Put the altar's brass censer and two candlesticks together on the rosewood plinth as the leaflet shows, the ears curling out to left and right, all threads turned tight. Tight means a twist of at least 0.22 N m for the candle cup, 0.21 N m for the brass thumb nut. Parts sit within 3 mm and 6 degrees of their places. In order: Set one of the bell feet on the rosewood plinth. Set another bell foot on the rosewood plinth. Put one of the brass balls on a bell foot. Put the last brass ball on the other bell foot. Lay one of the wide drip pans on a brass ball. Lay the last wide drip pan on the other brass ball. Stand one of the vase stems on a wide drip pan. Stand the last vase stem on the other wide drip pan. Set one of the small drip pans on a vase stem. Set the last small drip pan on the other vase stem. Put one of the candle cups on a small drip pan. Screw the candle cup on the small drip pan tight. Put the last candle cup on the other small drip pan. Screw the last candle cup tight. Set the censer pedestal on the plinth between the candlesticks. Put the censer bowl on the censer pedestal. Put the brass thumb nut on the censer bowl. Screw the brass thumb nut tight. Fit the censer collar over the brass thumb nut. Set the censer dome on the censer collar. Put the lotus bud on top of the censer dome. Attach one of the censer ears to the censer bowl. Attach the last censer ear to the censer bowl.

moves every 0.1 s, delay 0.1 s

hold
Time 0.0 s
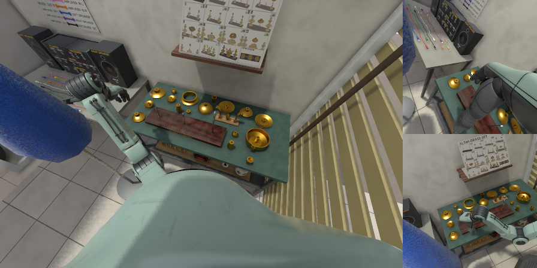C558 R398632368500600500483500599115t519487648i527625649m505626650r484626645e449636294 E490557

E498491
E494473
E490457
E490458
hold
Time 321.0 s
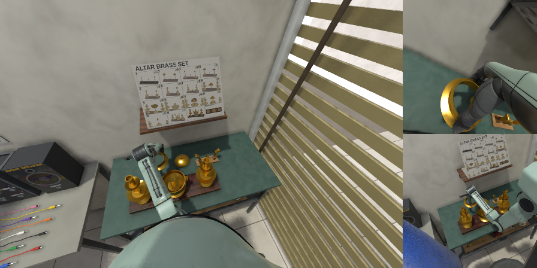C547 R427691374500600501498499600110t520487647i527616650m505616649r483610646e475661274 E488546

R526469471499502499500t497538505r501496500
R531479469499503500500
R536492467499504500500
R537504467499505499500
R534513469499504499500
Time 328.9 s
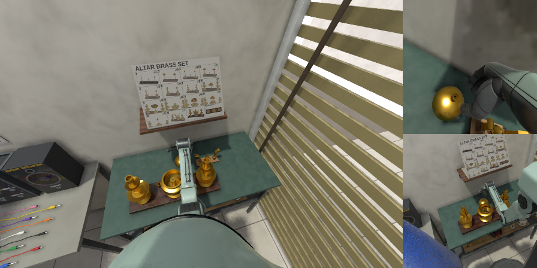C547 R468708397500600499490501600043t520525648i531587650m508587649r487548580e490659284 E488546

hold
hold
hold
R496507500t500505499i500497500m500497500
R493514499t500506499i500495500m500496500
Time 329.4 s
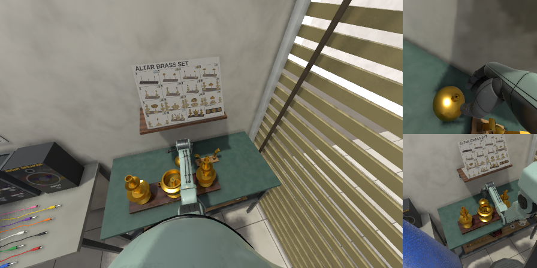C547 R468709397500600500490500600042t520526649i530586650m508587649r487548580e489659283 E488546

R492517499t500506500i500495500m500496500
R491517499i500495500m500496500
R492514499501500500500t500503500i500495500m500496500
R495511499t500504500i500495500m500496500
R497507500t500504500i500495500m500496500
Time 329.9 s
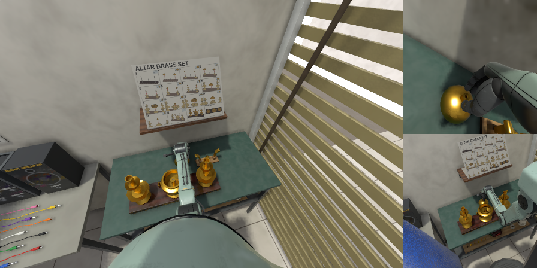C547 R463718397500600500490500600027t520533649i531578650m508580650r487548580e488659283 E488546

R498504500t500504500i500495500m500496500
R499501500t500504500i500495500m500496500
Rt500499500i500495500m500496500
Ri500495500m500496500
Ri500494500m500496501
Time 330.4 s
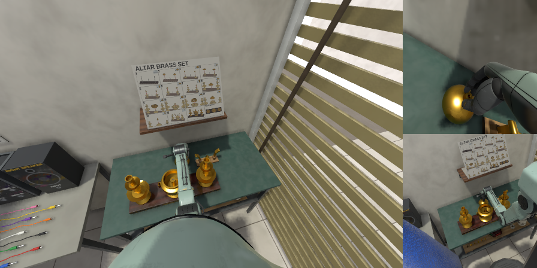C547 R463719397500600500491500600018t520535649i531571650m508574650r487548580e488659283 E488546

Ri500499500m500496501
Ri500501499m500495500
Rm500494499
Rt500506499i499495499m500497498r500500499
Rt501513497i499491498m500495497r500500497
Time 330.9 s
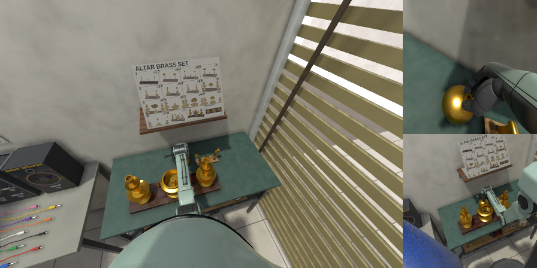C547 R463719397500600500490500600016t520534649i531570650m508569651r487548580e488659283 E488546

Rt501520494i498489497m500492495r500500496
R500500500t501517495i498491497m500493496r500500496
Rr500500496
R500498500m499493497r500500497
R500492500r500500497
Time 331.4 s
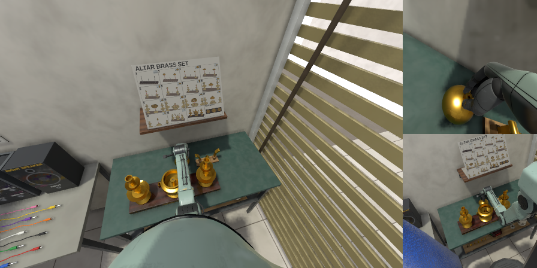C547 R463719397500600500490500600012t520537648i531568650m508569649r487548574e488659283 E488546

R501484498t502517495i498491497r500501497
R503472494t502519494i498489496m500491496r500501497
R505462488500501500500t502521493i498488495m500490495r500501497
R507455483t502522493i498487495r500501497
R507452479499502500500
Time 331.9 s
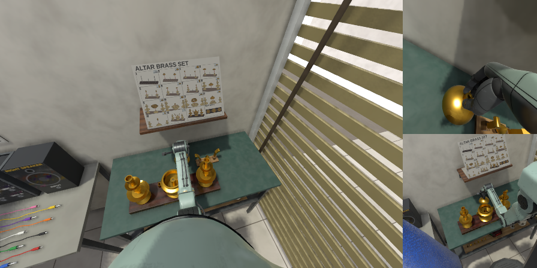C547 R464706393500600501491499600012t520537648i531567650m508569650r487550570e488661280 E488546

R507450478499502500500r500501498
R506450477499502500500
R504450476499503500500
R502451473499503500500
R498455468499502500500
